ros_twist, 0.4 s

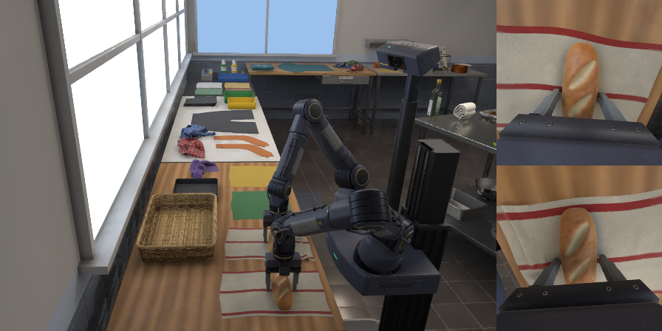R 383 -55 19, 0 -1 -100, 100 -7 0, 76. L 406 220 19, 0 0 -100, -100 1 0, 76. Base. Camera 613 1289 905, -8 -92 -39, -100 7 2

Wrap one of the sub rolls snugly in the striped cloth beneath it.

right_twist: {linear: {x: 0.000, y: 0.000, z: 0.000}, angular: {x: 0.01, y: -0.01, z: 0.00}}
right_gripper: {position: 0.073}
left_twist: {linear: {x: 0.001, y: -0.001, z: 0.000}, angular: {x: -0.01, y: 0.01, z: 0.01}}
left_gripper: {position: 0.073}
cmd_vel: {linear: {x: 0.000, y: 0.000}, angular: {z: 0.000}}
